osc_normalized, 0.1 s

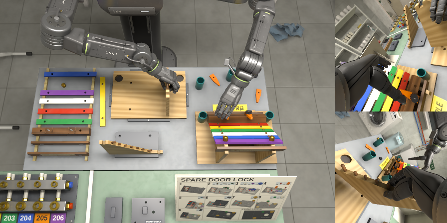R 449 154 185, 34 0 -94, 1 100 0, 8, tips 13 26 105, 19 46 106, 4 47 106, -10 63 102, -23 64 91. L 535 369 210, 10 0 -99, -82 56 -9, 81, tips 13 10 103, 18 -89 104, 3 -90 105, -11 -90 102, -24 -88 86. Base. Camera 931 145 1246, -34 1 -94, 0 100 0

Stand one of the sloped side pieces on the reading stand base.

[-0.001, 0.001, -0.013, -0.005, 0.015, 0.000, 1.00, 0.000, 0.000, 0.000, 0.000, 0.000, 0.000, 0.000, 0.000, 0.000, 0.000, 0.000, 0.000, 0.000, 0.000, 0.000, 0.000, 0.000, 0.000, 0.000, 0.000, 0.000, -1.00, 0.000, 0.000, 0.000, 0.000, 0.000, 0.000, 0.000, 0.000, 0.000, 0.000, 0.000, 0.000, 0.000, 0.000, 0.000, 0.000, 0.000, 0.000]
